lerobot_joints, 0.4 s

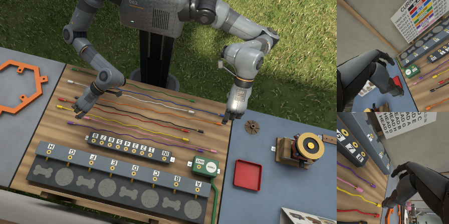R joints 17 32 -46 114 -23 -104 46, 511 -221 143, 2 -58 -82, 97 -19 16, 51, tips 17 -1 124, 27 87 123, 6 44 75, -13 41 67. L joints -3 74 27 134 68 -91 33, 466 391 379, 0 8 -100, -100 -3 -1, 50, tips 17 1 124, 27 -87 123, 6 -44 75, -13 -41 67. Torso joints 758. Base. Camera 877 175 1236, -38 0 -92, -22 97 9
{"right_j1.pos": 16.7, "right_j2.pos": 32.3, "right_j3.pos": -46.1, "right_j4.pos": 114.3, "right_j5.pos": -22.5, "right_j6.pos": -103.8, "right_j7.pos": 45.8, "right_grip.pos": 53, "right_thumb_x.pos": 17.1, "right_thumb_y.pos": -1.3, "right_thumb_z.pos": 124.0, "right_index_x.pos": 27.3, "right_index_y.pos": 87.4, "right_index_z.pos": 122.7, "right_middle_x.pos": 5.6, "right_middle_y.pos": 44.1, "right_middle_z.pos": 75.1, "right_ring_x.pos": -13.1, "right_ring_y.pos": 40.5, "right_ring_z.pos": 66.7, "left_j1.pos": -2.7, "left_j2.pos": 73.7, "left_j3.pos": 27.4, "left_j4.pos": 133.7, "left_j5.pos": 67.9, "left_j6.pos": -91.4, "left_j7.pos": 32.8, "left_grip.pos": 53, "left_thumb_x.pos": 17.0, "left_thumb_y.pos": 1.4, "left_thumb_z.pos": 123.9, "left_index_x.pos": 27.3, "left_index_y.pos": -87.4, "left_index_z.pos": 122.7, "left_middle_x.pos": 5.6, "left_middle_y.pos": -43.8, "left_middle_z.pos": 75.1, "left_ring_x.pos": -13.1, "left_ring_y.pos": -40.6, "left_ring_z.pos": 67.2, "t1.pos": 758.0, "forward.pos": 0.0, "left.pos": 0.0, "turn_left.pos": 0.0}

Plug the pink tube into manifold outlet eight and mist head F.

{"right_j1.pos": 15.1, "right_j2.pos": 32.0, "right_j3.pos": -47.4, "right_j4.pos": 111.2, "right_j5.pos": -23.8, "right_j6.pos": -100.8, "right_j7.pos": 48.3, "right_grip.pos": 25, "right_thumb_x.pos": 17.2, "right_thumb_y.pos": 17.8, "right_thumb_z.pos": 107.8, "right_index_x.pos": 25.8, "right_index_y.pos": 69.1, "right_index_z.pos": 109.4, "right_middle_x.pos": 5.6, "right_middle_y.pos": 44.1, "right_middle_z.pos": 75.0, "right_ring_x.pos": -13.4, "right_ring_y.pos": 40.5, "right_ring_z.pos": 67.0, "left_j1.pos": -4.6, "left_j2.pos": 77.7, "left_j3.pos": 4.3, "left_j4.pos": 137.6, "left_j5.pos": 43.4, "left_j6.pos": -81.4, "left_j7.pos": 45.4, "left_grip.pos": 25, "left_thumb_x.pos": 17.1, "left_thumb_y.pos": -17.8, "left_thumb_z.pos": 107.7, "left_index_x.pos": 25.8, "left_index_y.pos": -69.1, "left_index_z.pos": 109.5, "left_middle_x.pos": 5.6, "left_middle_y.pos": -44.2, "left_middle_z.pos": 75.0, "left_ring_x.pos": -13.1, "left_ring_y.pos": -40.6, "left_ring_z.pos": 67.1, "t1.pos": 758.0, "forward.pos": 0.0, "left.pos": 0.0, "turn_left.pos": 0.0}
